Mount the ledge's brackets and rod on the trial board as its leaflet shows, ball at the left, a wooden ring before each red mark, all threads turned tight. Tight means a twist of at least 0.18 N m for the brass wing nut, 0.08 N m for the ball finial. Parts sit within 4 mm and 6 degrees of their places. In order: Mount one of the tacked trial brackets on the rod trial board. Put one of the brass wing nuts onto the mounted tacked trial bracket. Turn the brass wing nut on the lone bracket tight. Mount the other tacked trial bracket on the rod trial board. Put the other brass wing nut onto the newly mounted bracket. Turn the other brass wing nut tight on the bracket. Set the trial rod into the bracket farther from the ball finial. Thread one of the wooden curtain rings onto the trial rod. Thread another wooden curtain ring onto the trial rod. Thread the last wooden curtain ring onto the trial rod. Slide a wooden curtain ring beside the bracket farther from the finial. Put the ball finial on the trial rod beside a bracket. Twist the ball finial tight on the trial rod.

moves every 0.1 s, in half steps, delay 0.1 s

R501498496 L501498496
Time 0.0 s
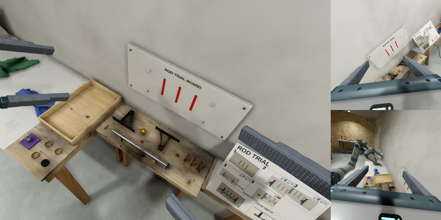C552 R520555271437523574576497565128e618599242 L442591341572543554544531416128e363638286

R501494496 L501492496
R501482496e500488500 L501482496e500484500
R501472496e500478500 L501470496e500474500
R501470496e500476500 L501470496e501472498
L501480496
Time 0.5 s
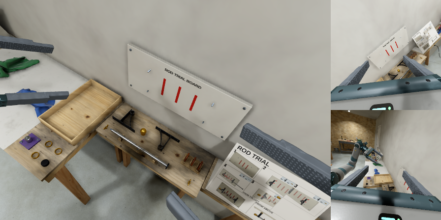C552 R520553272437523574576497565128e618597242 L442589341572543554544531416128e362636286

R501490496
R501496496
hold
hold
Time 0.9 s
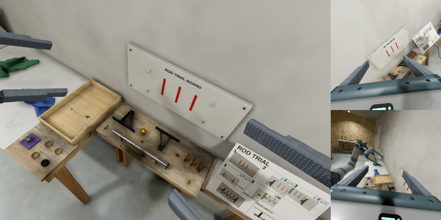C552 R520551272437523574576497565128e618595241 L442587341572543554544531416128e362634286

hold
hold
B501503501
B502511503
B505521505
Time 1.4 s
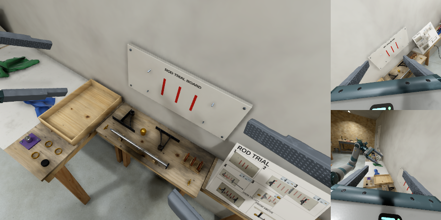C552 R520551271437523574576497565128e618594242 L442586341572543554544531416128e362633286

B507530508
B509539511
B510547513
B511553514
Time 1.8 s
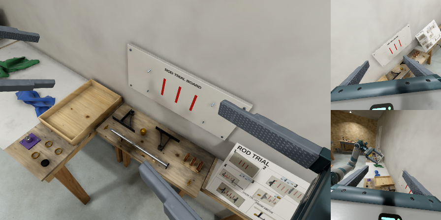C552 R510551281435523573574497567128e607595254 L430586348571543556546531417128e351634291

B512557515
B513560516
B513561517
B513561517
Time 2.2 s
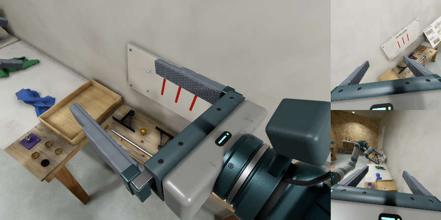C552 R486551299432523570571497570128e586594276 L404587363569543559550531419128e328634302

B513559516
B512556515
B511550514
B509544512
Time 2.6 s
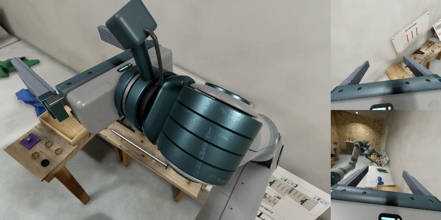C552 R461551317429523567568497573128e563594298 L376587377566543562554531421128e304633312

B508536510
B506527507
B504517505
B502508502
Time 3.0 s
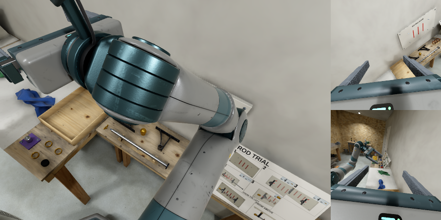C552 R445551327427523564566497575128e548594311 L358587385564543564556531423128e288633318

hold
hold
hold
hold
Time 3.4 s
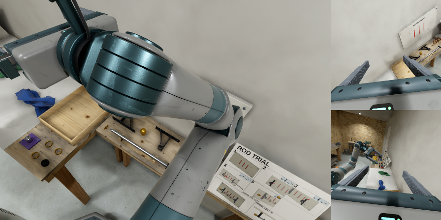C552 R445551328427523564565497576128e546595313 L358586385564543564556531423128e286633319

hold
R490506510500498500494 L509494505496502499491
R482516522502498501488 L527486508488504498482
R467532545504494501500 L553474520478508498500
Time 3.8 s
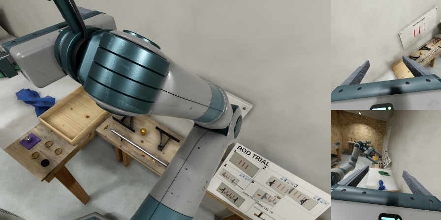C552 R443551329427523564565497576127e545595314 L357587386564543564556530423119e286633319

R449546567506492502493 L572468532468512495491
R435562581509490502500 L585474548461514492500
R430574585510490503492 L589486556456512485492
R436590574516490505500 L585508560458508479500
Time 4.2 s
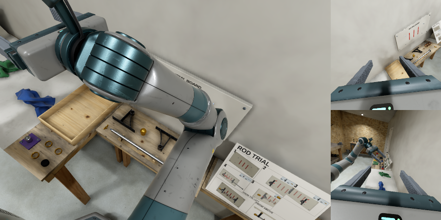C552 R436557339424521562562495578109e539606317 L367583391568551552551517416101e282614321

R447604563519490508493 L575526560458504472491
R462618547524490509500 L560544556462498467500
R480626535525490510492 L547556553465494464491
R497634523525492510500 L532568549467490461500
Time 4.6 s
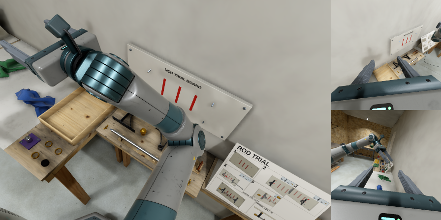C552 R427573351420513559558490581094e532631315 L380586401577553536548489413084e280593321

R513638513522492510493 L522576546467486461491
R526638500521492509500 L512582543469482462500
R537638492516492505494 L507584539469480465491
R550638486513492503500e571580360 L505586535468478467500
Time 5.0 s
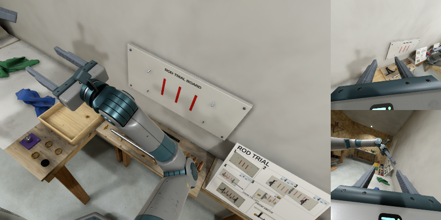C552 R427595354417501555554482582079e534660298 L384598409585542532549463421066e281596321

R558636482507492501495e585548365 L508590532467478468490e498532496
R566634481e591524370 L510594526467476468500e499530494
R571632482497494500494e589506379 L515596520467476468491
R577630484494496501500e583494387 L518600509467476468500
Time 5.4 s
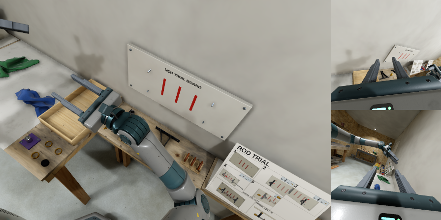C552 R435618352414497552551477583068e546671275 L385612415588533535548440436047e281603321

R577628484490496502494 L523600503468476469490
R579626481488498506500 L527598496469476468500
R580624477485500509495 L529596490469474468496
R581624470483502512500 L532590482469474468500
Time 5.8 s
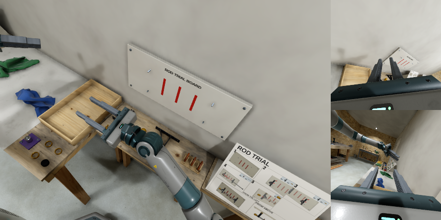C552 R447639350413499550549482585056e558670256 L389629417588524542543422455028e281610319

R578622463480504512493 L533586478467474468500
R577618459476504517500 L533576478467474468500
R575616455474506520493 L532568479468474469500
R572612452472508526500 L528558481468474469500
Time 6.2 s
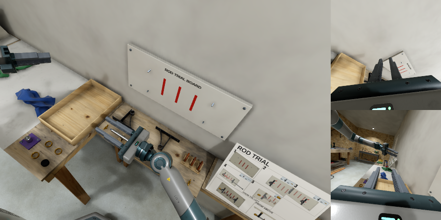C552 R460659345414498551551495586044e558676237 L394643415585516551532409476024e282622317

R567608449468510531493 L527550483468474469500
R561598449467514532500 L523540488467474471500
R554588451464514532496 L519530492467474471500
R545574459464516532500 L517522498467472474500
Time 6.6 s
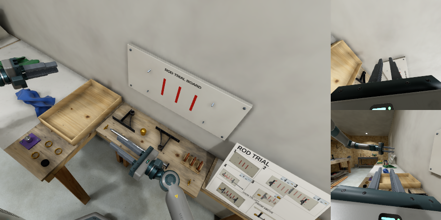C552 R471677338417494556555518582030e552682218 L398653413579512560518402497024e283630315

R538564466465516534500 L514516501467472474500
R528556474465520534500 L513510506467472474500
R522552479464520532500 L511504509464474474500
R516548487463522530500 L508498509463474476500
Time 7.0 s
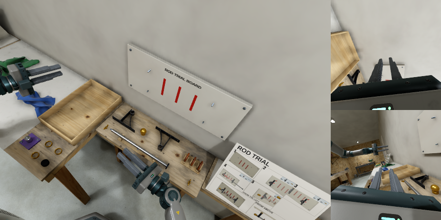C552 R478688332424491565556544571026e546685205 L401656413571513569501401517024e285633317

R509544495463524530500 L507494508462476477500
R505542504464526525500 L502494507459476477500
R501542508463528521500 L500494503458478479500
R497544516462528513500 L497496500457478481500
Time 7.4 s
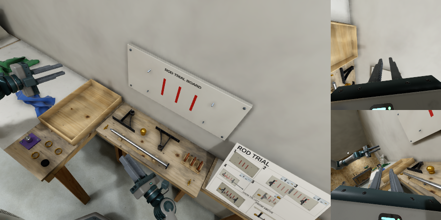C552 R480696331435494576554566552026e543685198 L402656415563519575484408536024e287632321

R498544522460530509500 L497496495457480483500
R503544528460532502500 L496498492456480485500
R508542532461532497500 L497500488454482484500
R518542535461532492500e592442612 L495504483454482484500
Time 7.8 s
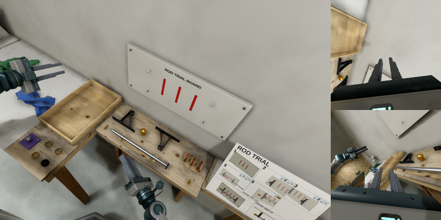C552 R479703335448508585556578527026e548682201 L401655416556531577470422554024e288628326

R523542539462532487500 L493506479454482487500
R525544546458530482500 L494508472453482488500
R520542555458526479500 L495510468453484488500
R516538567455524479500 L493512464452484490500
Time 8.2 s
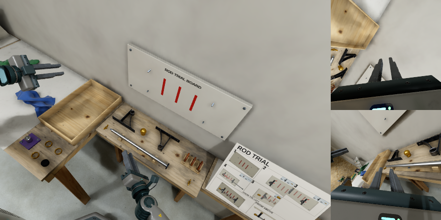C552 R482710342465528589563578500026e561675219 L401656413552546572457441568024e289624328

R510534574455520479500 L494514459452484492500
R502528584452518480500 L496516451451484494500
R494522587452516480500 L502516440451484494500
R484514590451512481500 L509516425451486494500
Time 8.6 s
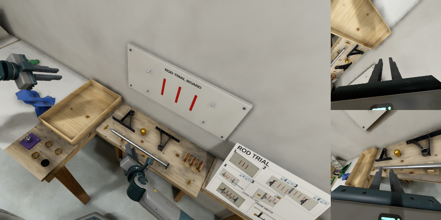C552 R484716354480552583569568474026e562671243 L400659407548562562448463577024e290622331

R474510590451510481500 L516516410450488496500
R464504589450506483500 L525518405453488498500
R454500583448504484500 L531524407457490499500
R443496577449500487500 L538536433467492499500
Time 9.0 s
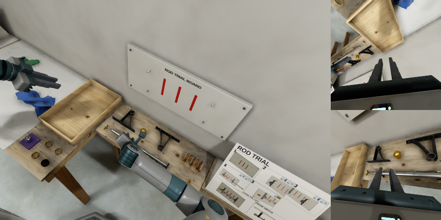C552 R481719369492574567573550453026e554665272 L401662395546575547441487579024e292623333

R432494571449498487500 L538548462476496498500
R423490561449494490500 L536548488
R413488554449492490500 L527540501
R408488541449490493500 L516526503
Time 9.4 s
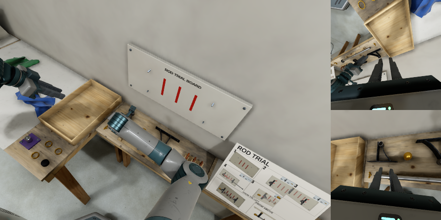C552 R471719382498590543576529442026e537656298 L407669387545582536438499578024e297630337

R403490532451488494500
R404498521454486497500
R410508513458486497500
R429528505468490498500
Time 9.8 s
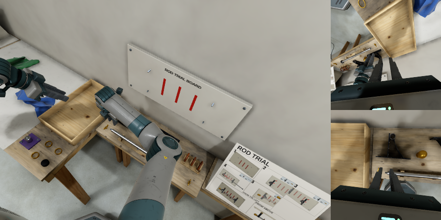C552 R455718389499599516581510442026e514647315 L409673388545582535438500578024e299633338

R452546502478492498500
R476554498
R490548497
R500530497500500500500
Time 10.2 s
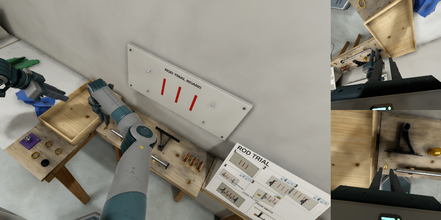C552 R446724390500600500584500445026e495644321 L409673388545582535438500578024e300633338

hold
hold
hold
R500498497
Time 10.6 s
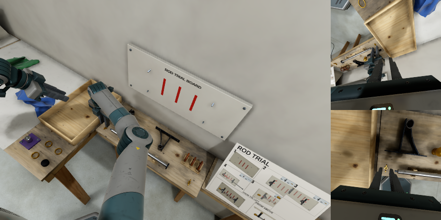C552 R446728390500600500584500445026e492645320 L409672388545582535438500579024e300633338

hold
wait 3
R502496494 L504496495
R503494493 L505494494
hold
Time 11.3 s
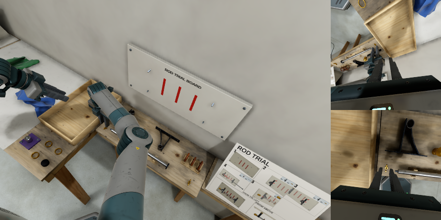C552 R445728390500600500584500445026e492646320 L409672388545582535438500578024e300633338

hold
hold
L500498497
R500498497
R500500497
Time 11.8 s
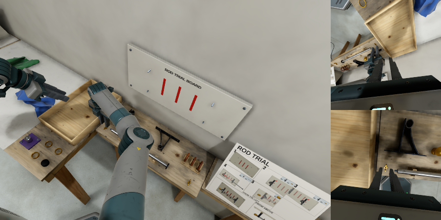C552 R446728390500600500584500445026e493646320 L410672387545582535438500579024e300633339

R500506497
R501516496
R501528496
R501538496
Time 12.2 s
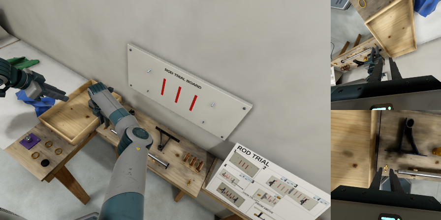C552 R445729390500600500584500445026e492646320 L409672387545582535438500579024e300633338

R500540497
R501534498
R503524497
R501514496
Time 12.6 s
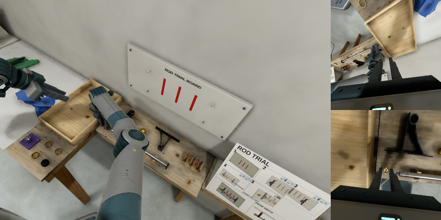C552 R445736390500600499584500445026e489648319 L409672387545582535438500578024e300633338

hold
hold
hold
R501498498502502501481
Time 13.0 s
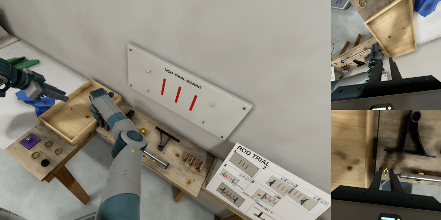C552 R445738390500600500584500445026e488649318 L409672387545582535438500579024e300633339

hold
R503498497
R501498496500500500500
hold
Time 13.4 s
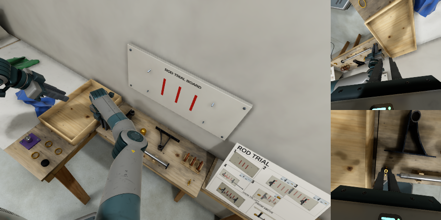C552 R445738390500600500583500445012e488649318 L409672387545582535438500579024e300633338

hold
hold
R501482493 L505500497502504504500
R502464488503500500500 L511504499505510507500
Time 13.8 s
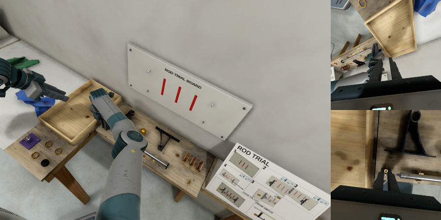C552 R445738390500600500583500445012e488649318 L409672387545582535438500579024e300633338

R515436484509500495500 L522512502508520512500
R533414481516500490500 L527518504512528517500
R560402479525500484500 L533522506514536521500
R582396478532498479500 L535526508514540524500
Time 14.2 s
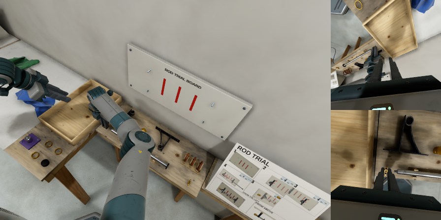C552 R447730388502600505583501445012e497649318 L412674388544583534445494584024e303636341

R596396479537498476500 L537526509516542525500
R603394480541498474500 L538528507516542525500
R606394483543500473500 L536528506514544524500
R606392483543500473500 L536526506515544523500
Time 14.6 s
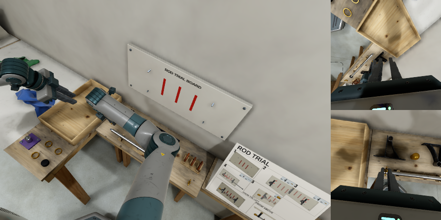C552 R461713385514596525584502446012e518645315 L418679390540586532468481593024e311639346

R606392483544500471500 L535526508515544523500
R605390481544500471500 L538526507515544523500
R606390483544500471500 L537526509512544523500
R606388483544500471500 L538528507512544523500
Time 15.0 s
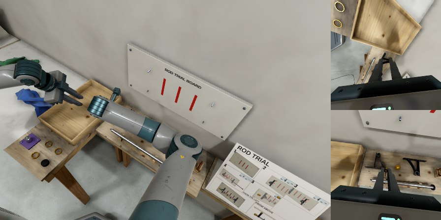C552 R477696383528584547585502447012e534638311 L423683391537588529494471595024e318641351

R605388481544500471500 L538526507511546522500
R603386480544500471500 L538526507511546522500
R603386477544502471500e573444466 L537526509511546522500
R603386477544502471500 L537526509511546522500
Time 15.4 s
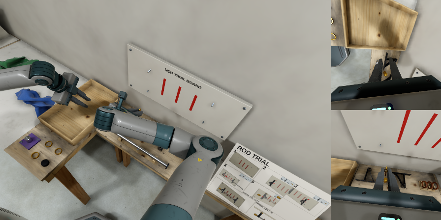C552 R494679380539565565585501448012e547630306 L429688393532591526523466591024e326642356

R603386477544502471500 L537526509511546522500
R601386476543500473500 L538526507511546519500
R601384476543500473500 L536526506511548519500
R600384475545500472500 L538526507509548517500
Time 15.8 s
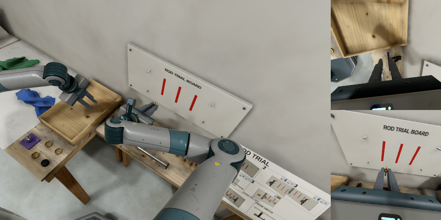C552 R511660377548540578585501448012e559621299 L435693395528593523549465580024e334643360

R595388474543500473500 L537526509508548519500
R590394474541500474500 L538526507506548518500
R573412479533500478500 L535526508506548518500
R552436483525500484500 L537526509506548518500
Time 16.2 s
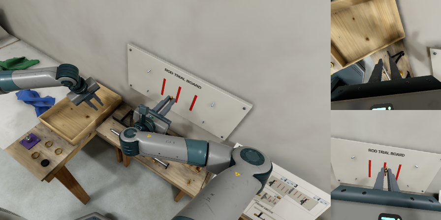C552 R526642373552513585585500448012e570614289 L441698396524595520572468562024e342642363

R530462488 L535526508506548518500
R513480493 L535526508506548518500
L535526508505548517500
R500496497501502498500 L534528509505548517500
